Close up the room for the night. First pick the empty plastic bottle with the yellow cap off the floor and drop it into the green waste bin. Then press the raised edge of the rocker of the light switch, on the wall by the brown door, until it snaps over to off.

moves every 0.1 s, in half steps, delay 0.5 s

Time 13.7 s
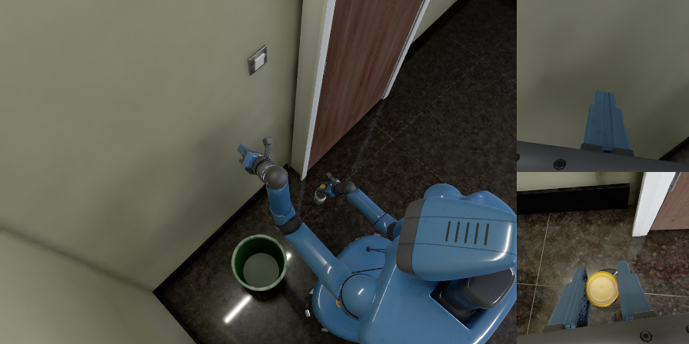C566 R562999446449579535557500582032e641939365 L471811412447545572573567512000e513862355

R438434431499478503500
R440432430499478503500
R441432432501478504500
R440436430501478502500
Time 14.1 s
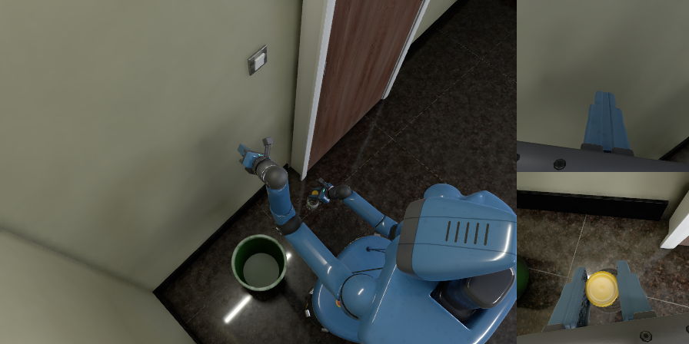C566 R547985429443578525541501591032e641939362 L471811412447545572573567512000e513862355

R437440427499478503500
R436446425499476503500
R435450422499474503500
R432458420499474503500
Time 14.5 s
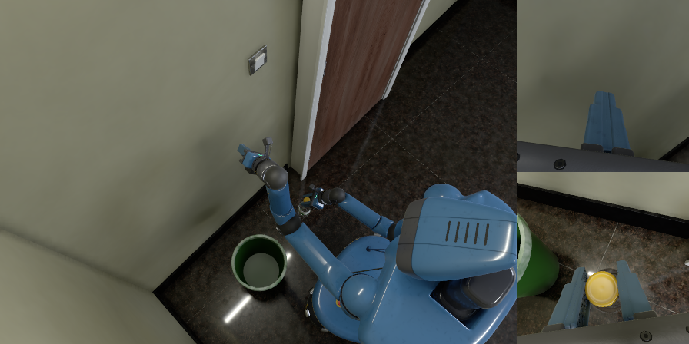C566 R536971416439577517528501596032e638939364 L471811412447545572573567512000e513862355

R432466419501474502500
R430474415501474502500
R430482415499474503500
R430490415499474503500
